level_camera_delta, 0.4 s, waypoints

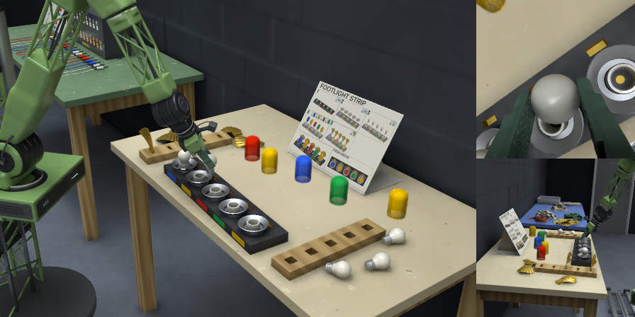R -86 841 1676, 47 85 23, 20 15 -97, 43. Base. Camera 959, 0 44 90, 100 0 0

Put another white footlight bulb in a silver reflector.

R463503526484462495498 B500500500
